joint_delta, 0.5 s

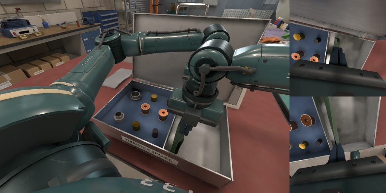R joints 112 -4 -95 96 -69 81 -100, 316 110 125, 0 0 -100, 31 -95 0, 2. L joints 98 38 -87 97 91 -96 76, 493 166 125, 11 4 -99, 30 -95 -1, 2. Torso joints 281. Base. Head 43 40. Camera 92 58 418, 56 52 -64, 68 -73 0

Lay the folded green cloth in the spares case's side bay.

R463598432595440446484501 L454397468431457554535501 B500500500 E500500
